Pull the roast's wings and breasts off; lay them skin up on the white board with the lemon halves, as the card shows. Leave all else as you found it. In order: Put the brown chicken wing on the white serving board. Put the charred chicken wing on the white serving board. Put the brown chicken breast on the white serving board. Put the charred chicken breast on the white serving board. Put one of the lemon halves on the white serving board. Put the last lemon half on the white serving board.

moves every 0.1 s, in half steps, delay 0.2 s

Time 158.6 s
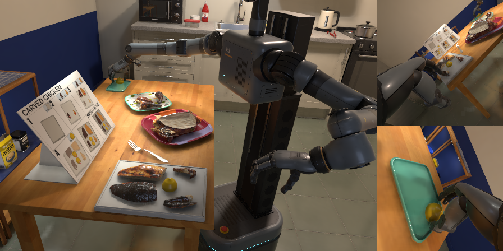C527 R395652690483595526411496456059t517508623i527585625m506585624r484585621e499588649 L562616406471595511589531466068t517496624i527411625m506411624r484411621e650587458

hold
hold
R500504500
R500508500
R500510500
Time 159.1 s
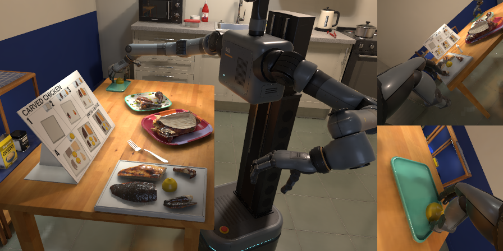C527 R394653690483595526411496455059t517508623i527585625m506585624r484585621e499588649 L562616406471595511589531466068t517496624i527411625m506411624r484411621e650587458

R500500500
hold
hold
hold
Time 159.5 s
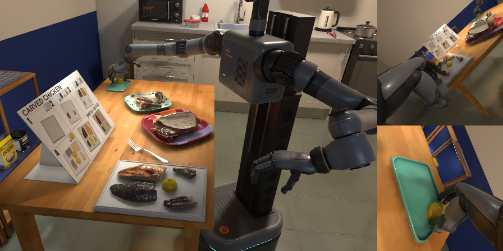C527 R394653690483595526411496455059t517508623i527585625m506585624r484585621e499588648 L562616406471595511589531466068t517496624i527411625m506411624r484411621e650587458

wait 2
Rt500502500i500499500
Rt500508500i499494500m500494500r501494500
Rt500513500i499488500m500488500r501489500
Rt500512500i499488500m500488500r501488500
Rt500502500i500499500m500488500r501488500
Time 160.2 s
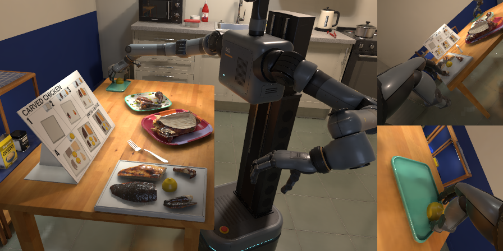C527 R394653690483595526411496455047t517515623i526579625m506579624r484580621e499588648 L562616406471595511589531466068t517496624i527411625m506411624r484411621e650587458

Rt501502500i500498499m500503500r500497500
Rt501507499i500496499m500504499
Rt501512498i499493499m500503499
Rt501511499
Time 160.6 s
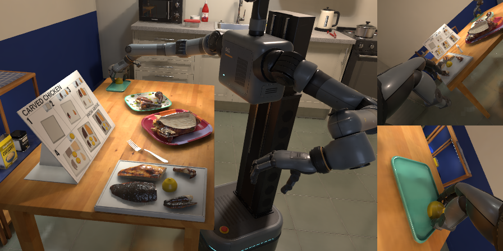C527 R394653690483595526411496455044t517515624i526578625m506574625r485571621e498588648 L562616406471595511589531466068t517496624i527411625m506411624r484411621e650587458

Rt501511499i499491499m500497500r500499500
Ri499490499r500498500
Rt501511499m500497500
Ri499489499r500498500
hold
R500498500
R500494500
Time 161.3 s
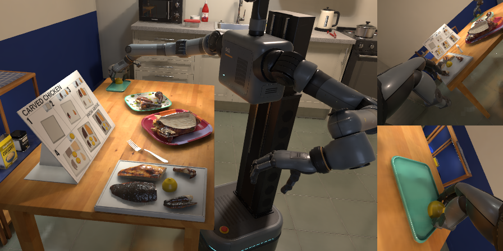C527 R394653690483595526411496455041t516518624i526577625m506573624r485570621e498588648 L562616406471595511589531466068t517496624i527411625m506411624r484411621e650587458

R500488500
R500480500
R500468500
R500458500
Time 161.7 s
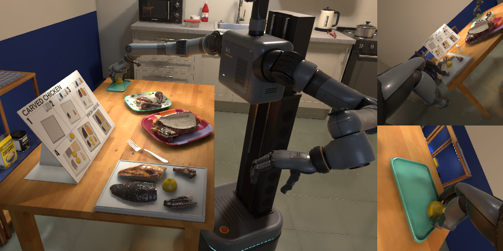C527 R394651690483595526411497455041t516518624i526577625m506573624r485569621e500587650 L562616406471595511589531466068t517496624i527411625m506411624r484411621e650587458

R500458500t502512498
R500466500
R500480500
R500492500
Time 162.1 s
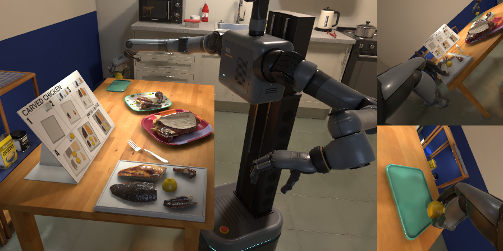C527 R394642690483595526411496455040t516518624i526577625m506573624r485569621e502584653 L562616406471595511589531466068t517496624i527411625m506411624r484411621e650587458

hold
hold
R501498498
R502492489500498500500
R503484479500496500500
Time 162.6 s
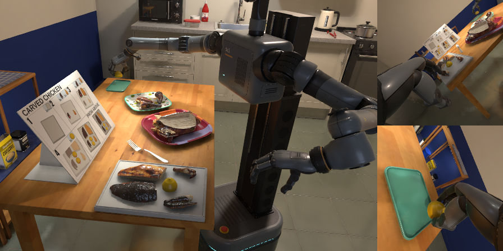C527 R394642690483595526411497455040t516518624i526577625m506573624r485569621e502584653 L562616406471595511589531466068t517496624i527411625m506411624r484411621e650587458

R508472458500494500500
R514460441500492500500
R516446424500490500500
R517440411500488500500e540448528
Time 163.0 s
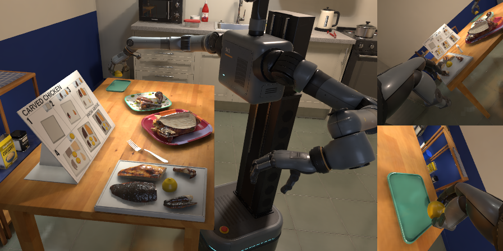C527 R396637683482595526412497452040t516518624i526577625m506573624r485569621e509580658 L562616406471595511589531466068t517496624i527411625m506411624r484411621e650587458

R519446403500488500500e538444522
R520454401497486501500
R521468399498486499500
R521478396498486499500
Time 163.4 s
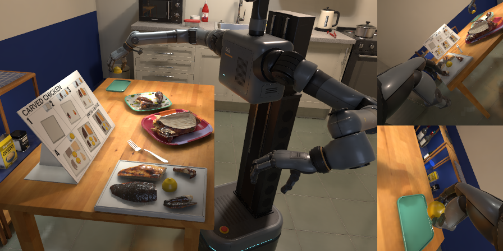C527 R400626664480595525417497445040t516518624i526577625m506573624r485569621e517569663 L562616406471595511589531466068t517496624i527411625m506411624r484411621e650587458

R523490393498486499500
R524496391500486500500e505490503
R526500391500484500500e502486501
R526500391498484499500e496490500
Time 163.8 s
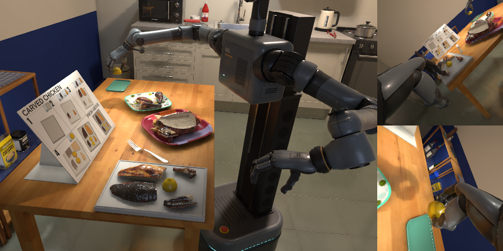C527 R406622638478595522424497436040t516518624i526577625m506573624r485569621e520567664 L562616406471595511589531466068t517496624i527411625m506411624r484411621e650587458

R528500392498484499500t503512498e494492499
R528498392499484502500e489486496
R530500393499486502500e482480492
R533498392498486499500
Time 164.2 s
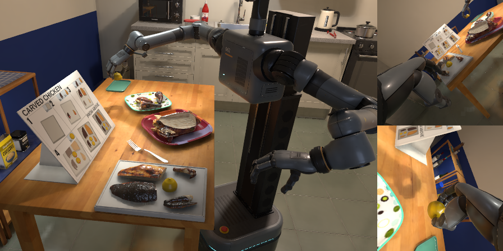C527 R411622617476595519431497428040t517518624i526577625m506573624r485569621e518564664 L562616406471595511589531466068t517496624i527411625m506411624r484411621e650587458

R534498393498484499500
R534498393497484501500
R536500394499484502500
R538500395500486500500
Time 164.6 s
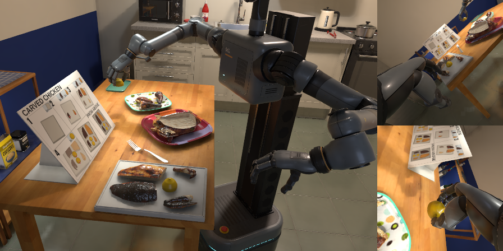C527 R420622591473595516440497420040t518518624i526577625m506573624r485569621e513559661 L562616406471595511589531466068t517496624i527411625m506411624r484411621e650587458

R540500396498486499500
R542500392498484499500
R543500393498484499500
R545498394498484499500t500511498
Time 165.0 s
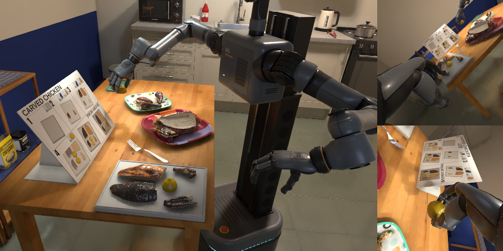C527 R427622571472595514448497415040t518518624i526577625m506573624r485569621e504568657 L562616406471595511589531466068t517496624i527411625m506411624r484411621e650587458

R548500398499484502500
R550500397499484502500
R551500400498486499500
R551498400498484499500
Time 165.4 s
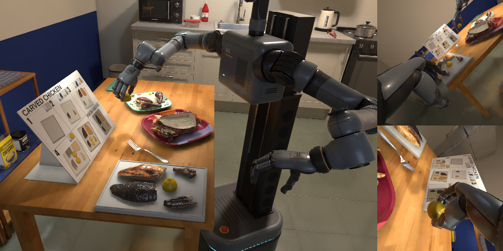C527 R438622549470595510458497409040t517518623i526577625m506573624r485569621e495583647 L562616406471595511589531466068t517496624i527411625m506411624r484411621e650587458

R553500401500484500500
R555500400500486500500
R557498401498486499500
R558498404498484499500
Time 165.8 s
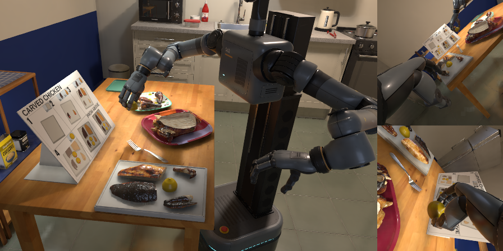C527 R451622524470595506470497405040t516518623i526577625m506573624r485569621e485593632 L562616406471595511589531466068t517496624i527411625m506411624r484411621e650587458

R560500405500484500500
R561500406499486502500
R561500406497486501500
R563498407498484499500
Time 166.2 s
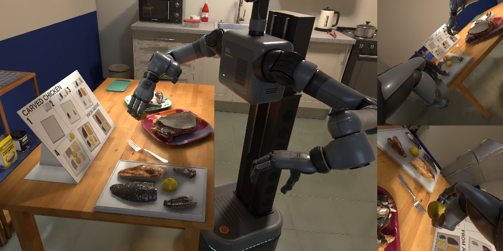C527 R462622506469595504479497402040t516518623i526577625m506573624r485569621e479599613 L562616406471595511589531466068t517496624i527411625m506411624r484411621e650587458

R563498407500484500500
R565500408500486500500
R568500407498486499500
R567498409498484499500
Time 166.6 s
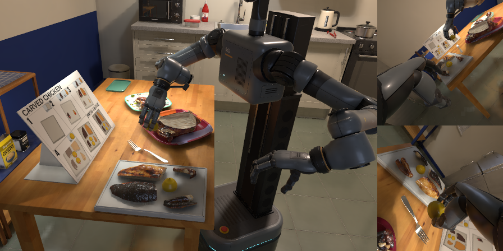C527 R477622484469595500491497400040t516518623i526577625m506573624r485569621e477601593 L562616406471595511589531466068t517496624i527411625m506411624r484411621e650587458

R565502413497484501500e508490414
R564508414497486501500
R562518418498488499500t503512498
R561526422498488499500
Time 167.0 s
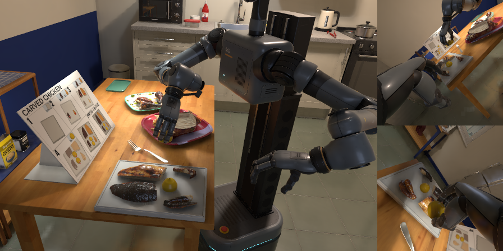C527 R490622467469595496501497400040t516518623i526577625m506573624r485569621e479600574 L562616406471595511589531466068t517496624i527411625m506411624r484411621e650587458

R559534426498486499500
R555540430498488499500
R548544438497490501500
R541548445497490501500
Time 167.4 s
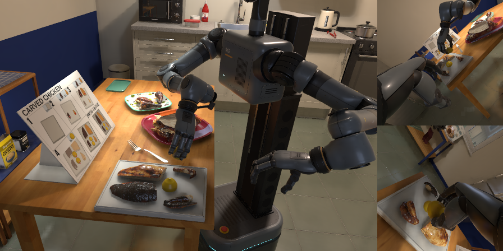C527 R505630448470595494511497401040t518518623i526577625m506573624r485569621e487600559 L562616406471595511589531466068t517496624i527411625m506411624r484411621e650587458

R529550461498492499500
R519550476t501511498
R506548490
R501542498
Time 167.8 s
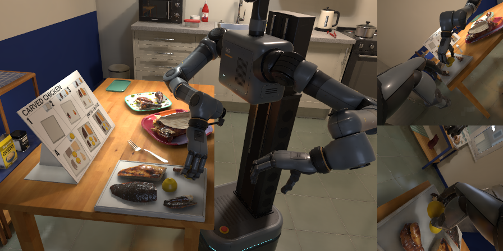C527 R511639439470595492516497401040t518518623i526577625m506573624r485569621e493602551 L562616405471595511589531466068t517496624i527411625m506411624r484411621e650587458

R499530502
R500518500500498500500
R500510500
hold
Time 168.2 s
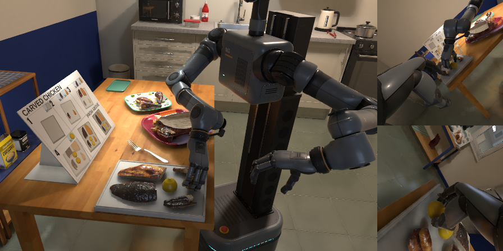C527 R512647438471595491516496401040t517518623i526577625m506573624r485569621e495604552 L562616406471595511589531466068t517496624i527411625m506411624r484411621e650587458

hold
hold
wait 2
R499498502t500511499
hold
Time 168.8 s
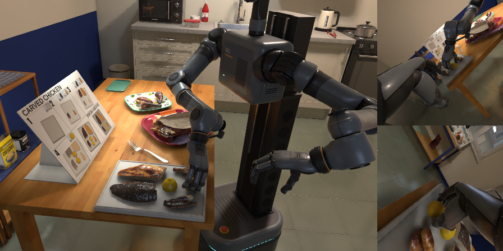C527 R512648438471595491517496402040t517518623i526577625m506573624r485569621e495604552 L562616406471595511589531466068t517496624i527411625m506411624r484411621e650587458

hold
hold
R502502501
R502504501
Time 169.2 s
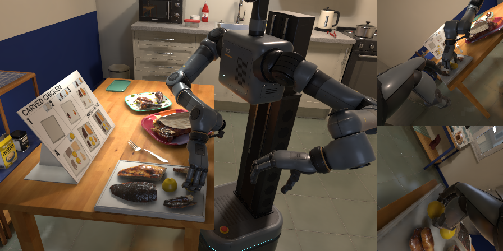C527 R512648438471595491517496402040t516518624i526577625m506573624r485569621e495604552 L562616406471595511589531466068t517496624i527411625m506411624r484411621e650587458

R500506500
R500508500
R500508500
R500508500
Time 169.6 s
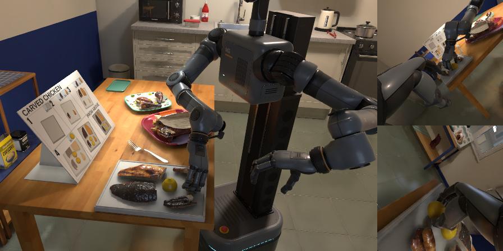C527 R512649438471595492517496401040t516518624i526577625m506573624r485569621e495605552 L562616406471595511589531466068t517496624i527411625m506411624r484411621e650587458

R500500500
R499498502t503512498
hold
hold
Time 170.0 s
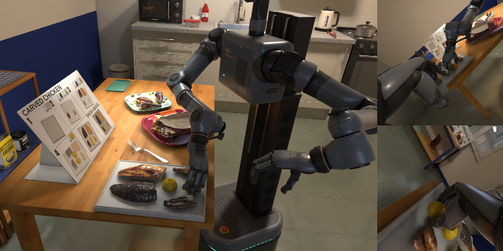C527 R512649438471595491517496402040t516518624i526577625m506573624r485569621e495605552 L562616406471595511589531466068t517496624i527411625m506411624r484411621e650587458

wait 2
Rt502510499i499492499
Rt501504500i500496500m500499500
Rt500499500i500501500m500501500
Rt500499500i500501500r500501500
Rt500499500i500502500m500502500r500503500
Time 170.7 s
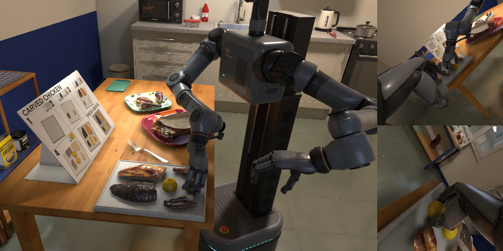C527 R512649438471595491517496402043t517516624i526579625m506574624r485570621e495605552 L562616406471595511589531466068t517496624i527411625m506411624r484411621e650587458

Rt500498500i500502500m500503500r500504500
Rt500495500i500504500m500506500r499506500
Rt500494499i500504499m500507500r499511500
Rt500496499i500501499
Rt500499500
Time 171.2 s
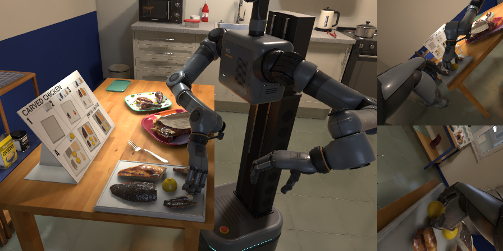C527 R512649438471595491517496402052t517512624i527583625m506580624r485577621e495605552 L562616406471595511589531466068t517496624i527411625m506411624r484411621e650587458

hold
hold
Re492490498
R500494500e486482496
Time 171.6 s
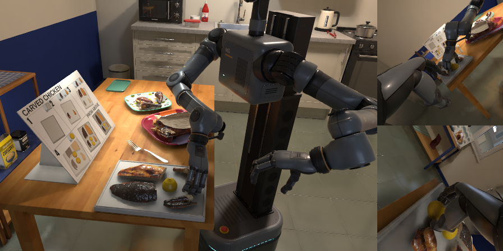C527 R512649438471595491517496402055t516511624i527582624m506582624r484583621e495605552 L562616406471595511589531466068t517496624i527411625m506411624r484411621e650587458

R500486500e486478496
R500472500e488478497
R499454502
R496438507500502500500
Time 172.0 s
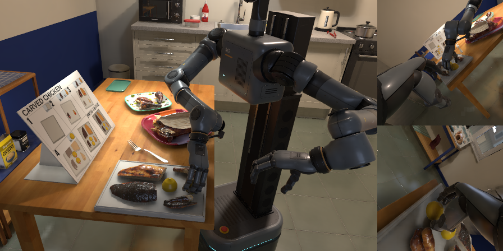C527 R512646438471595491517496402054t516511624i527582624m506582624r484583621e493601551 L562616406471595511589531466068t517496624i527411625m506411624r484411621e650587458

R490430513499504502500
R477438531499508502500
R462450550499512502500
R450460566496516502500
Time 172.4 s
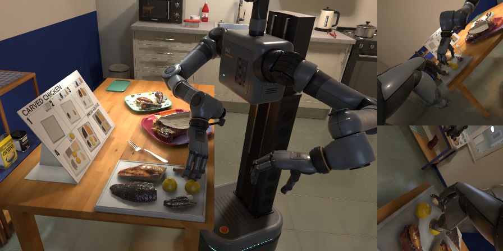C527 R510633442470595491514496401054t516511624i527582624m506582624r484583621e488597553 L562616405471595511589531466068t517496624i527411625m506411624r484411621e650587458

R444468576496518502500
R440472583496518502500e473516574
R440472583498518503500
R438472582498520503500
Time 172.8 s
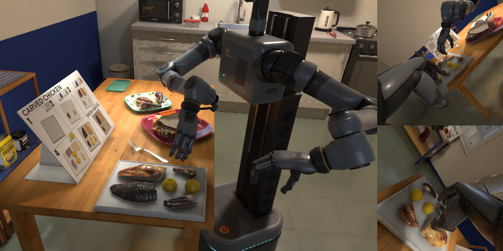C527 R498625457467594492502492400054t516511624i527582624m506582624r484583621e481599568 L562616406471595511589531466068t517496624i527411625m506411624r484411621e650587458

R438472582498520503500
R440474583498520503500
R440472583498520503500
R442474580498520503500
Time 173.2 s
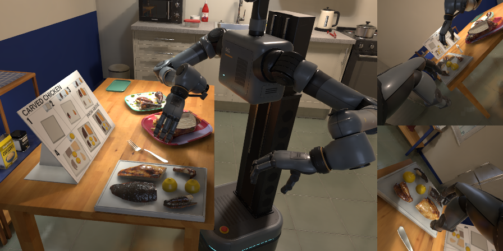C527 R485619475464593495488490401054t516511624i527582624m506582624r484583621e477600584 L562616406471595511589531466068t517496624i527411625m506411624r484411621e650587458

R445476575498518503500
R457482558498514503500
R471488539499510502500
R485494519
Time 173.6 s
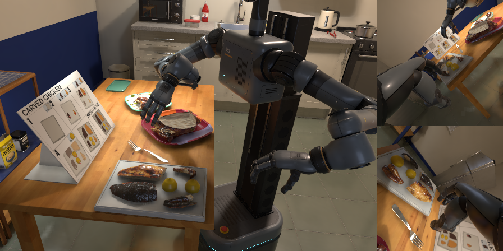C527 R474613490461592497476487404054t516511624i527582624m506582624r484583621e477600598 L562616406471595511589531466068t517496624i527411625m506411624r484411621e650587458

R494498506
hold
hold
hold
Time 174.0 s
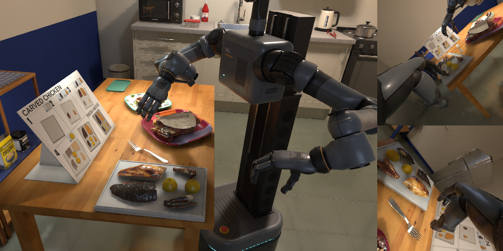C527 R472613493461592498474487404054t516511624i527582624m506582624r484583621e477599601 L562616406471595511589531466068t517496624i527411625m506411624r484411621e650587458

hold
hold
hold
hold
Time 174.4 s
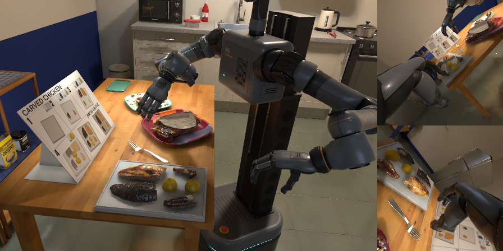C527 R472613493461592498474487404054t516511624i527582624m506582624r484583621e477599601 L562616406471595511589531466068t517496624i527411625m506411624r484411621e650587458

hold
hold
hold
hold
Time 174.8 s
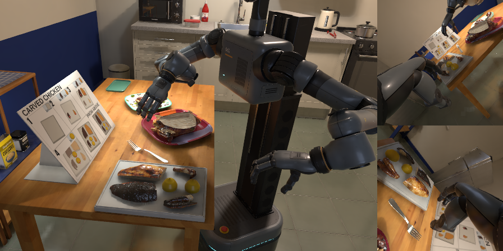C527 R472613493461592498474487404054t516511624i527582624m506582624r484583621e477599601 L562616406471595511589531466068t517496624i527411625m506411624r484411621e650587458

done
